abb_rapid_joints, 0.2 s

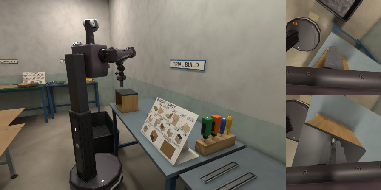R joints 98 -4 -113 73 -69 15 79, 487 66 240, 0 0 -100, 100 0 0, 8. L joints 130 57 -127 112 -81 19 49, 445 293 367, 0 0 -100, 100 0 0, 0. Torso joints 880. Base. Camera -763 -1133 556, 79 56 -24, 58 -81 0
T_ROB_R: MoveAbsJ [98.4,-4.3,-113.4,73.2,-69.1,14.7,78.6], vmax, fine, tool0;
T_ROB_R: g_MoveTo 8.4;
T_ROB_L: MoveAbsJ [130.3,56.7,-126.9,111.8,-80.7,18.5,49.5], vmax, fine, tool0;
T_ROB_L: g_MoveTo 0.0;
Set_torso [880.2];
Set_base [0.0,0.0,0.0];

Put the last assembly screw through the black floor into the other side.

T_ROB_R: MoveAbsJ [97.8,-4.5,-113.7,72.8,-68.8,14.3,78.4], vmax, fine, tool0;
T_ROB_R: g_MoveTo 0.4;
Set_base [0.0,0.1,0.0];
